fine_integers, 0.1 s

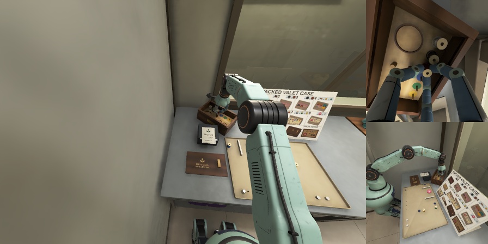R 698 25 75, 15 1 -99, 71 -70 9, 15, tips 0 -15 146, 14 7 146, -13 7 146. Base. Camera 51 217 665, 66 6 -75, 9 -100 0
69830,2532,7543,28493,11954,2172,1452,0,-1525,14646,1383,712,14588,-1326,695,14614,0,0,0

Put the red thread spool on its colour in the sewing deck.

69845,2522,7569,28496,11950,2172,1667,0,-1730,14647,1585,865,14589,-1532,848,14620,7,2,0
